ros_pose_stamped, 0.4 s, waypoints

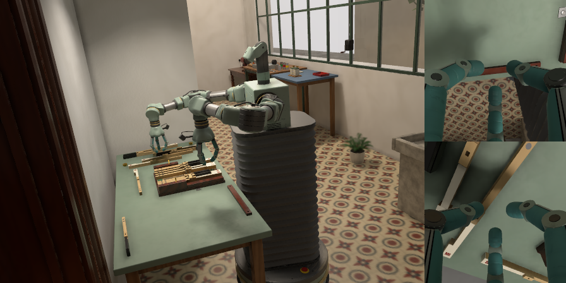R 634 -295 89, -1 0 -100, -25 97 0, 32, tips 0 -24 146, 20 12 146, -21 12 147. L 370 332 220, 0 0 -100, 52 -85 0, 31, tips 0 24 147, 20 -12 147, -21 -12 147. Base. Camera 395 1760 771, -4 -95 -31, -99 8 -12
right_pose: {position: {x: 0.6336, y: -0.2948, z: 0.0890}, orientation: {x: 0.124, y: -0.992, z: -0.002, w: 0.004}}
right_gripper: {position: 0.0318}
right_thumb: {thumb_x: 0.0000, thumb_y: -0.0238, thumb_z: 0.1463}
right_index: {index_x: 0.0199, index_y: 0.0118, index_z: 0.1461}
right_middle: {middle_x: -0.0213, middle_y: 0.0124, middle_z: 0.1467}
left_pose: {position: {x: 0.3703, y: 0.3319, z: 0.2203}, orientation: {x: 0.963, y: 0.270, z: 0.000, w: 0.000}}
left_gripper: {position: 0.0315}
left_thumb: {thumb_x: 0.0000, thumb_y: 0.0236, thumb_z: 0.1467}
left_index: {index_x: 0.0202, index_y: -0.0120, index_z: 0.1468}
left_middle: {middle_x: -0.0208, middle_y: -0.0121, middle_z: 0.1466}
base: {forward: 0.0000, left: 0.0000, turn_left: 0.000}

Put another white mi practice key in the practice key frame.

right_pose: {position: {x: 0.6354, y: -0.2933, z: 0.0162}, orientation: {x: 0.084, y: -0.996, z: 0.000, w: 0.000}}
right_gripper: {position: 0.0321}
right_thumb: {thumb_x: 0.0000, thumb_y: -0.0239, thumb_z: 0.1463}
right_index: {index_x: 0.0194, index_y: 0.0119, index_z: 0.1465}
right_middle: {middle_x: -0.0211, middle_y: 0.0121, middle_z: 0.1466}
left_pose: {position: {x: 0.3703, y: 0.3320, z: 0.2203}, orientation: {x: 0.963, y: 0.270, z: 0.000, w: 0.000}}
left_thumb: {thumb_x: 0.0000, thumb_y: 0.0237, thumb_z: 0.1467}
left_index: {index_x: 0.0203, index_y: -0.0121, index_z: 0.1471}
left_middle: {middle_x: -0.0204, middle_y: -0.0119, middle_z: 0.1470}
